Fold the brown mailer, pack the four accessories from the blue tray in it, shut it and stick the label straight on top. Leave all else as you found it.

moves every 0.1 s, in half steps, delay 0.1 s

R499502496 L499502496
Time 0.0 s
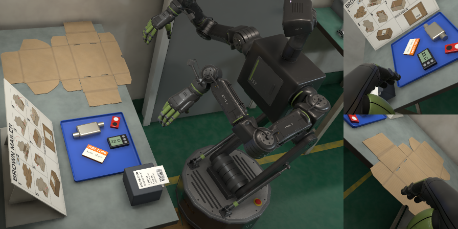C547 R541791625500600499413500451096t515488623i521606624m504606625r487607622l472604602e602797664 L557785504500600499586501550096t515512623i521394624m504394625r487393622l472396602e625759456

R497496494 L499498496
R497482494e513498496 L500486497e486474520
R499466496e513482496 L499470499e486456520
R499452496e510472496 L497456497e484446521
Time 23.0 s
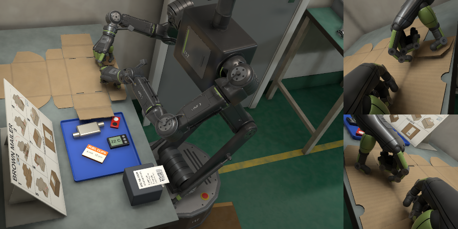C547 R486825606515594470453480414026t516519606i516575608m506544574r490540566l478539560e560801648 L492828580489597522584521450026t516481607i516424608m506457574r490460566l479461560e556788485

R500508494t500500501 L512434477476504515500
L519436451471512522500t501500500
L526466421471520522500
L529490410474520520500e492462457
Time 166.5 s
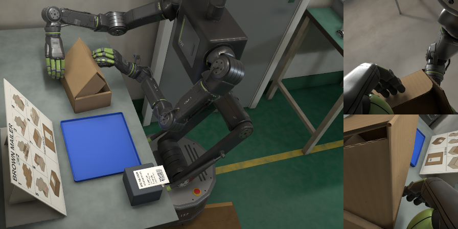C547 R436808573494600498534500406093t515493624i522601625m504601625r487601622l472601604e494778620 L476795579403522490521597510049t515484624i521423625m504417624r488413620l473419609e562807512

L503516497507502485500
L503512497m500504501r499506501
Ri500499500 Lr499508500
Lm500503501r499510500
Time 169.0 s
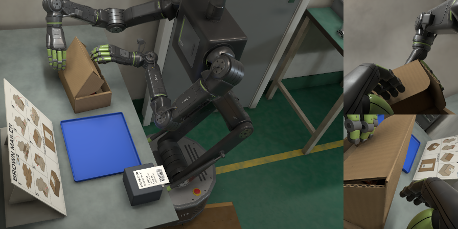C547 R440792576493600498535500406093t515493624i522600625m504601625r488601622l472601604e491773627 L476792578415552497550583524047t515484624i521423625m504422625r488420621l473419609e557804510

R548442520e505472588
R541458516e508476576 Lr499499501
R528476509e508484557
R513490502 Lr499500501
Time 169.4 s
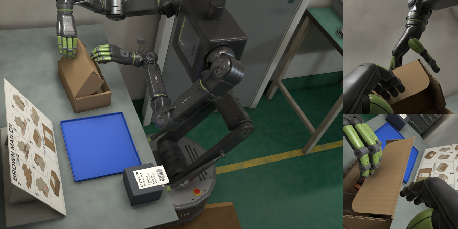C547 R448781580493600498534501406093t515493624i521601625m504601625r488601622l472601604e491769637 L476792579415552497550583524047t515484624i521423625m504422625r488420621l473419609e557804510

hold
hold
hold
R513506504 L504506499
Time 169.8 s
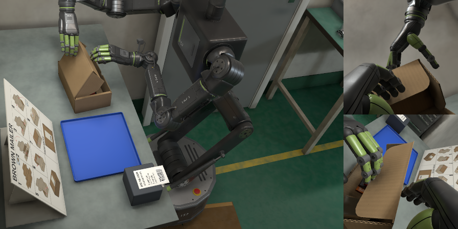C547 R450780580494600498534500406093t515493624i520601625m504601625r488601622l472601604e491768638 L476792579415552497550583524047t515484624i521423625m504422625r487420622l473419609e557804510

R521510510e519502551 L507512499e480488537
R525514512i502500500e522498562 L510518502500500500500r500499499e483490537
R525516512 L513524502e491496540
R527520510i503499501 L516532504e498500541
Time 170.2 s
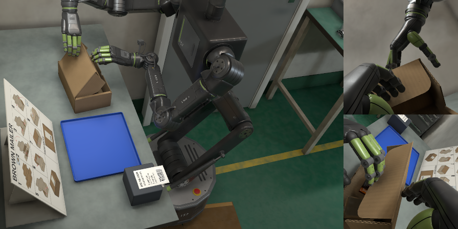C547 R453782582494600498534500406093t515493624i519602625m504601625r488601622l472601604e494769645 L477795579415552496550583524047t515484624i521423625m504422625r487423621l473419609e557804510

R527522510i504498501 L517536503r500496501
R525522509 L517536503
R521524507 L516534504r500496501
R520524506i504498501 L514528503r500496501
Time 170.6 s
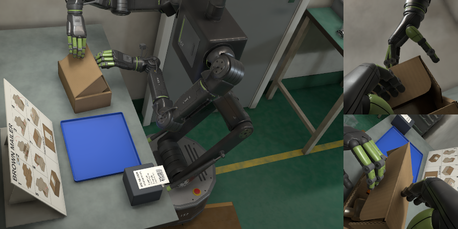C547 R458786585494600497533500406093t515493624i520602625m504601625r488601622l472601604e497772649 L481802581415552496550583524047t515484624i521423625m504422625r488422621l473419609e560806511

R517522506 L511524503
R516522504i504498501 L510518502
R514520503 L510512502r500496500
R514522503i503497500 L510512502
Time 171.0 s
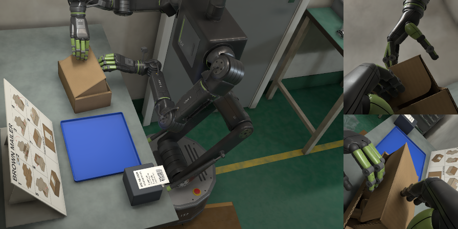C547 R460790586494600497533499406093t515493624i521602626m504601625r488601622l472601604e499774651 L483806582415552496550583524047t515484624i521423625m504422625r488421622l473419609e561807512

R511522503 L511510500
R514524506 L527498493
R517526506 L544482485499500499500
R520526506 L551468469496496496500r499496501
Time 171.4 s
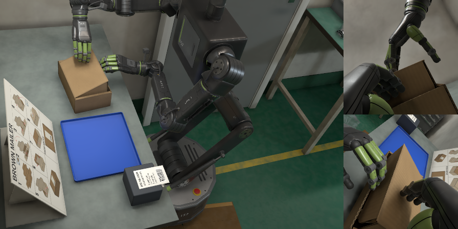C547 R462793587494600497534499406093t515493624i522602625m504601625r488601622l472601604e501775653 L486807582415552497550583525047t515484624i521423625m504422625r488420621l473419609e563807511

R517524506i501497500 L551460455490494493500r500503500
R517520506i501497501 L543460441485490487500r500504500
R514518503 L532464435480488486500
R511518503 L523466435482488487500r500502500
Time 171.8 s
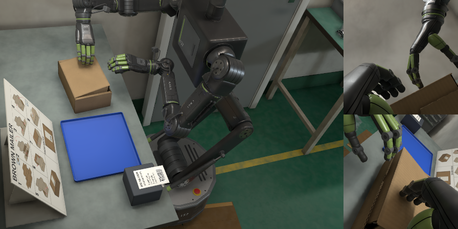C547 R465797589494600497534500406092t515493624i522600625m504601625r488601622l472601604e504777656 L496799573419557489554581521047t515484624i521423625m504422625r488420622l473419609e567809506

R510516502i500499501 L516466434487490490500t500494500i500505500m500506500r500506500l500505500
R510516502 L508466431492492494500t500497500i500501500m500501500r500507500l500506500
R508516500i500499500 L498468429496494499500t501486498i500507499m500503499l500506500e476490496
R507514499i500499500 L495468429497494500500t500496500i500504500m500505500r500506500l500504500e473488493
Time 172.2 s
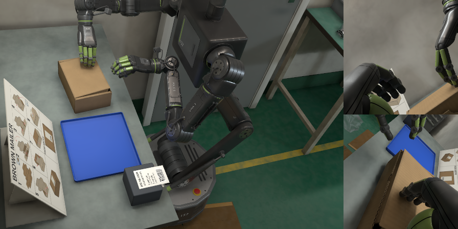C547 R467800590494600497534500406092t515493624i522600626m504601625r488601622l472601604e506778658 L500790557425562477559579517040t515480624i521425625m504425625r488426622l473424609e569808496

R507514499 L495470432t500497500m500505500r500505500l500504500e476488496
R507512499 L496474439499496501500t500500501i500502501m500504501l500504500e477490503
R507510499 L498480452499496501500i500504500m500504500e476492510
Ri500501500 L500490472t501488497i500506499m500503499
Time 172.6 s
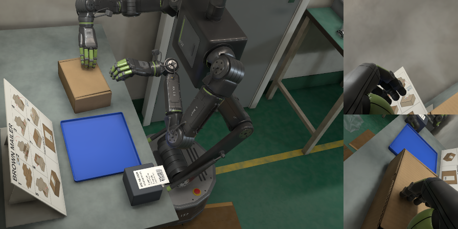C547 R468802590494600497534500406092t515493624i521599626m503601625r488601622l472601604e508779659 L498783544425561474559579518030t515475624i521430625m504430625r488432622l473429609e569805487

Rm501499500 L500498489t500499500i500502500m500502500
L501504496t500491498i500504499m500503499
R503504497 Lt499505502i500499501m500500501
Lt499504501
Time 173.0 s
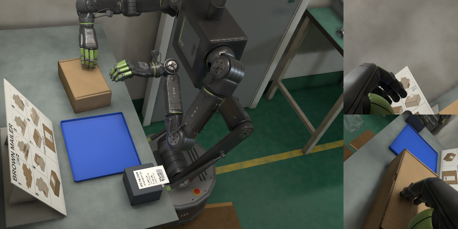C547 R468803590494600497534499406093t515493624i521600626m504601625r488601622l472601604e508779659 L498781542425561473558579518019t516468623i521435625m504434625r488432622l473430609e569804487

R503504497i500501499m501499501
hold
L504504496
hold
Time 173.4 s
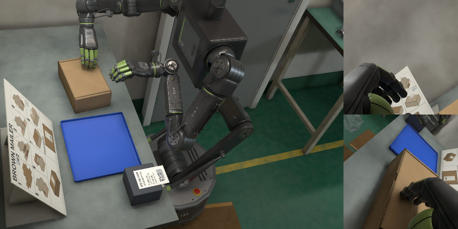C547 R468803590494600497534499406093t515493624i521601625m504601625r488601622l472601604e508779659 L498782542425561473558579518026t515474624i521433626m504433626r488432622l473430609e569805487

Rm501499500
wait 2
Ri500500501
Rm501498501 L499504496503500500500
L494502491506500500500
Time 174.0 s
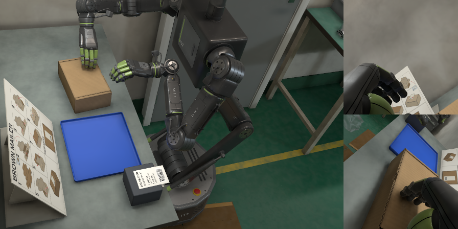C547 R468803590494600497534499406093t515493624i521602625m504601625r488601622l472601604e508779659 L498782542425561474558579518026t515474625i521433626m504433626r488432622l473430609e569805487

L492502489510500502500e484510541
L486502486514502503500e493512541
L482502481518502504500e495512538
L479500476521502504500e497512534
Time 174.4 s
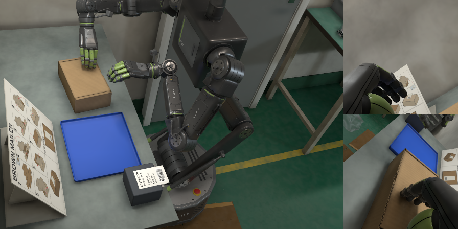C547 R468803590494600497534499406093t515493624i521601626m504601626r488601622l472601604e508779659 L495781540424562480557578525026t515474625i521433626m504433626r488432622l473430609e573806486

L479500470525502506500e501514533
Rm500499500 L476498464530502507500e505514531
L475496457532502510500e508514531
L475494449534502512500e512516530
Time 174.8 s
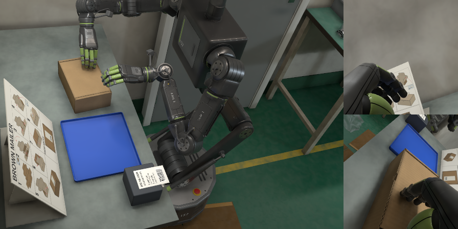C547 R468803590494600497534500406093t515493624i521601626m504601626r488601622l472601604e508779659 L489780534421560495554574540026t515474625i521433626m504433626r488432622l473430609e580807484

L477494442537502512500e515516527
L479492433539502515500e517514526
Rm500499500 L485488425541502519500e521514524
L491484416541502522500e524514524
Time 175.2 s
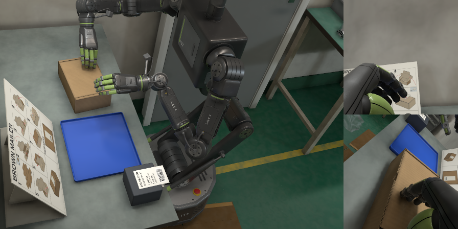C547 R468803590494600497534500406093t515493624i521601626m504601625r488601622l472601604e508779659 L485777524416553510548567557026t515474625i521433626m504433626r488432622l473430609e587808483

L498480409541502522500e525512523
L508474405539502526500e527510521
L522470397531498529500e531510523
L541470384504486530500e541514533
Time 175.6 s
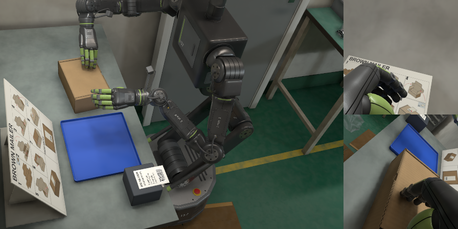C547 R468803590494600497534500406093t515493624i521601626m504601625r488601622l472601604e508779659 L485769503408529525538555575026t515474625i521433626m504433626r488432622l473430609e603808480

Rm500499500 L561474376471474525500e550516546
L573488386459468518500e556516560
L576506403466472511500e554516573
L576524417474480505500e552514581
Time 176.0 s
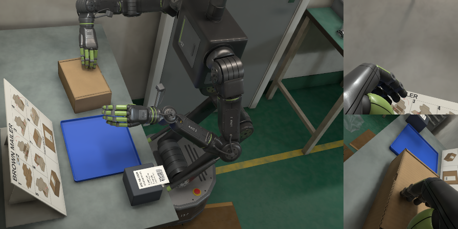C547 R468803590494600498534500406093t515493624i521601626m504600625r488601622l472601604e508779659 L499764479402519503516575565026t515474625i521433626m504433626r488432622l473430609e621808489

L580534424477484500500e553506580
L584540432476486493500e556496574
L587544440475488488500e559486566
L590548449475490483500
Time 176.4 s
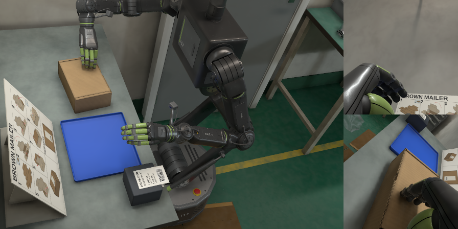C547 R468803590494600498534500406093t515493624i521601626m504600625r488601622l472601604e508779659 L517772465403523489515584552026t515474625i521433626m504433626r488432622l473430609e635807505

Rm500501500 L592550457475492477500
L592548466476494473500
L589548471478496471500
L586546477481498469500e563450544
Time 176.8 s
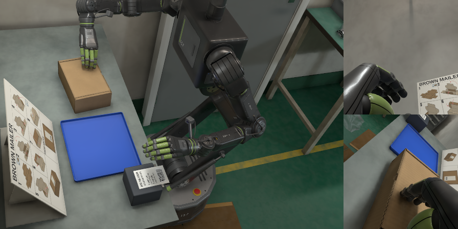C547 R469803590494600498534500406093t515493624i521601626m504601625r488601622l472601604e508779659 L537781457410538479529588538026t515474625i521433626m504433626r488432622l473430609e647800516

L584544482482498467500
L579538487485500470500e556446543
L574536489488502470500e549446541
L567532491492502472500e542448540
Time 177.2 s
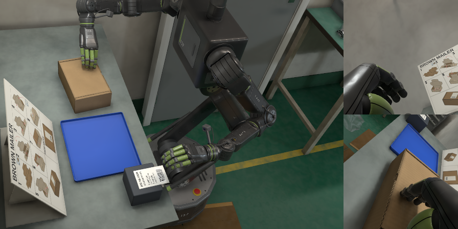C547 R469803590494600498534500406093t515493624i521601626m504601625r488601622l472601604e508779659 L555789454421555473548583528026t515474625i521433626m504433626r488432622l473430609e656792523

L558526493493500476500e536452540
L548522495495500480500e531458537
L538518496496502484500e524462536
L525514497499502487500e518468533
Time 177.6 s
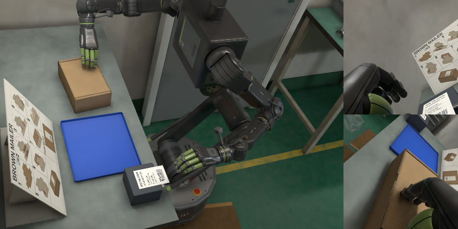C547 R469803590494600498534500406093t515493624i521601626m504601625r488601622l472601604e508779659 L566793454429565471560576524026t515474625i521433626m504433626r488432622l473430609e660786526

L514512497499500493500e512476530
Le510482527
hold
hold
hold
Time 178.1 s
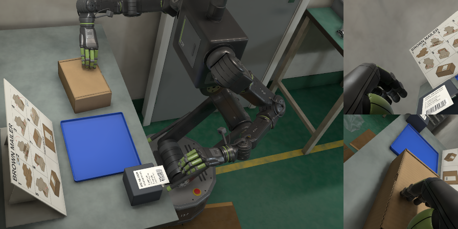C547 R469803590494600498534500406093t515493624i521601626m504601625r488601622l472601604e508779659 L568793454431566471562575523026t515474625i521433626m504433626r488432622l473430609e661785527

R492470497496500499500 L494542511494500517500e451532576
R482440498492502497500t500506500i500498500m500494500r500494500l500495502 L483576525488500534500e411560607
R465444495477506491500t500512500i500491500m500488500r500488500l500490504 L469576522490500532500e420548581
R455468491465510487500t500512500i500490499m500488500r500488500l500492504 L463558508493500521500e457522539
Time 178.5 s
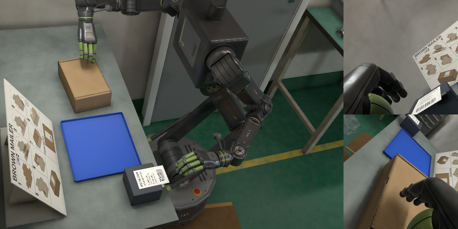C547 R465793590497599489532491406082t515499625i521597626m504596625r488595622l472596607e505776658 L564804458421551467548586518026t515474625i521433626m504433626r488432622l473430609e648796537

R448482487455514485500t500511500i500491499m500488500r500488500l500491503 L463538494496500510500e486506511
R446486485451514484500t500511500i500490500m500488500r500488500l500491501 L465522487e503498497
R448490487451514484500t500505500i500488500m500490500r500495500 L468512487e510494496
R451492487453514484500t500503500i500494500m500495500r500495500l500495500 L473510490e508494500
